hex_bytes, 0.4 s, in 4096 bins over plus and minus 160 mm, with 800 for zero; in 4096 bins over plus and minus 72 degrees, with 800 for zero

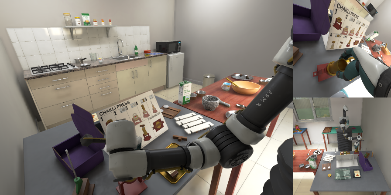R -90 428 390, -1 100 0, 0 0 100, 39, tips 13 18 124, 24 73 126, 7 73 126, -10 43 56, -22 42 51. Base. Camera 594, -2 41 91, 100 5 0

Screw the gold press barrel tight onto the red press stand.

8027FE80B7F77FA5C86EF7F973E80E80B89880D7FF8A480F7FF7EC81B7F87F182C800800800
